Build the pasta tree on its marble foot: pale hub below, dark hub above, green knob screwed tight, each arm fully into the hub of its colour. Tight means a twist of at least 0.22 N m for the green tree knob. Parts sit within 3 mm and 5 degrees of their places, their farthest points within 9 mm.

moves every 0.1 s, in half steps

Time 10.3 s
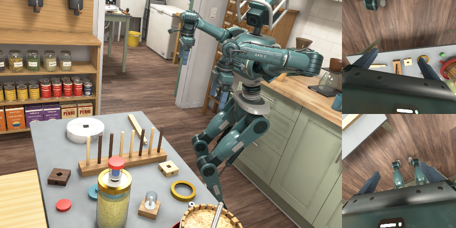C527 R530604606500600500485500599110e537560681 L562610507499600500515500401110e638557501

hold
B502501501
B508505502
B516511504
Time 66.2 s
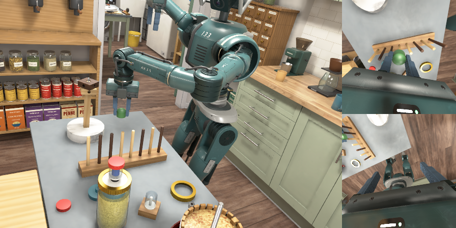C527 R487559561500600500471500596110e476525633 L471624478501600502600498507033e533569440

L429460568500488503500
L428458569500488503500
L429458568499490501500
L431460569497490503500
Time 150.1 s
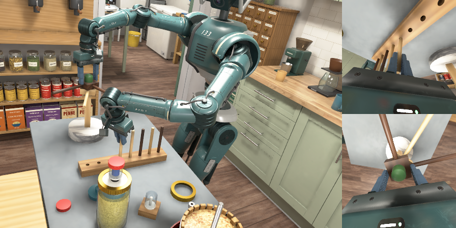C527 R430615519500600500439500421059e471553582 L475651473518594529415500553011e539593444

L500458500
L500452500497502503500
L499454501494504508500
L499460507490508518500
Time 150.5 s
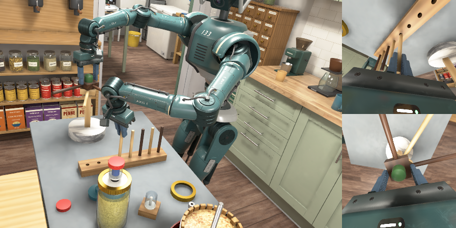C527 R430615519500600500439500421059e471553582 L474641473515595527416499554011e539590442

L497470514484512524500
L497476523483514528500
L499480530483514528500
L499482535483516528500
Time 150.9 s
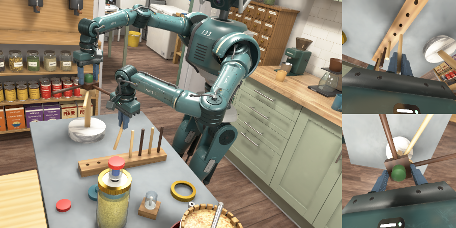C527 R430615519500600500439500421059e471553582 L474636478497599514423489563011e544588439

L499486538482516527500
L500488542482516527500
L500490545484518527500
L498492544484518527500
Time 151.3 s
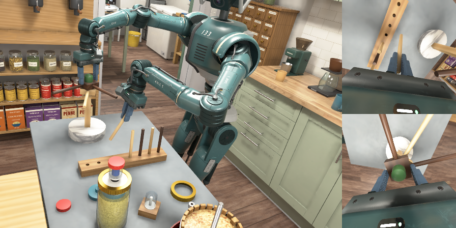C527 R430615519500600500439500421059e471553582 L474633487477597502435484574011e544588439

L500492542483516528500
L498492541483516528500
L498494541484518527500
L498494544484516527500
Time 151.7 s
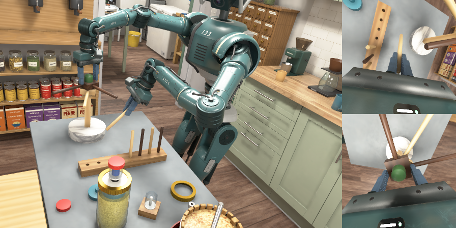C527 R430615519500600500439500421059e471553582 L473631496457590493449482584011e543590440

L500494545483516528500
L500494545484516530500
L500492545484516530500
L500490548483514528500
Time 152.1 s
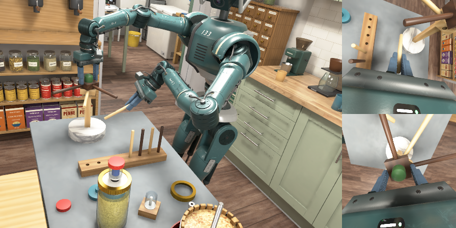C527 R430615519500600500439500421059e471553582 L473630506437577489464483592011e539595444

L500488551482512530500
L500486551482512530500
L500486551484512530500
L498484549483512531500
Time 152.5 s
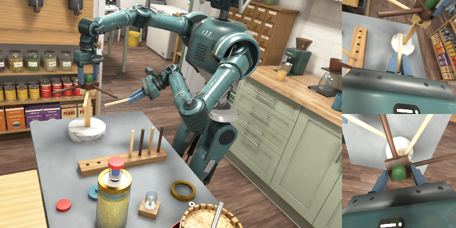C527 R430615519500600500439500421059e471553582 L473627518421559487476489596011e533601451

L497484545482510530500e466514537
L490486535482508530500
L483486523483506528500
L477492508487504518500
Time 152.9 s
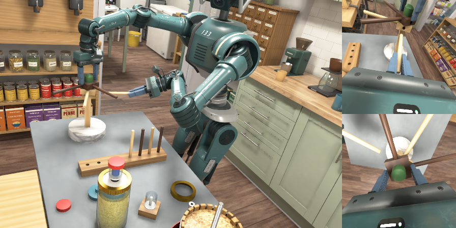C527 R430615519500600500439500421059e471553582 L471624525409538485483498599011e527603458

L475496500493502510500
L483498497
hold
L499500499
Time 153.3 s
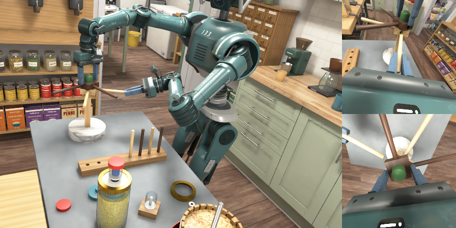C527 R430615519500600500439500421059e471553582 L467624525407533485484500599011e526603459

hold
hold
L492498500500498500500
L483498500501496499500
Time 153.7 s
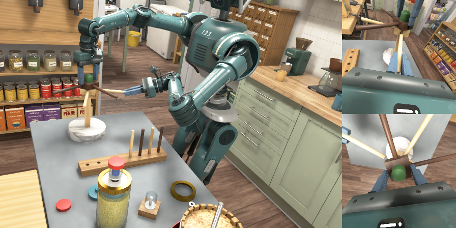C527 R430615519500600500439500421059e471553582 L466624525407533485484500599011e526602459

L482500499
L483500497
L484500499
L487500499
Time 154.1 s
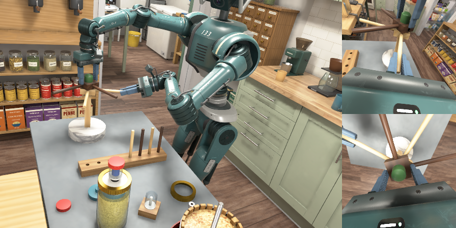C527 R430615519500600500439500421059e471553582 L462624525407534484482500598011e525602459

L487500499
L489500497
L492500497
hold
